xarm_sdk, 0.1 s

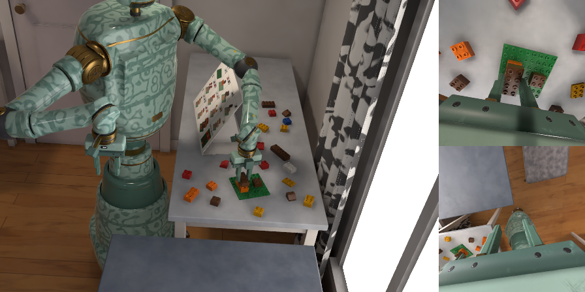R 303 -399 310, 0 0 -100, -81 -59 0, 45. L 493 106 55, 0 0 -100, 60 80 0, 30. Base. Camera 1170 -1159 1265, -43 68 -60, 81 58 7
right.set_servo_cartesian([302.9, -399.4, 310.0, 179.9, 0.1, -53.8])
right.set_gripper_position(351)
left.set_servo_cartesian([492.8, 105.8, 54.9, -180.0, 0.1, 142.8])
left.set_gripper_position(236)
base.move(0.0, 0.0, 0.0)

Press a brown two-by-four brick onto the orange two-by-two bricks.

right.set_servo_cartesian([302.9, -399.4, 310.1, 180.0, 0.2, -53.8])
left.set_servo_cartesian([492.3, 106.1, 50.4, -179.8, -0.1, 142.8])
left.set_gripper_position(0)
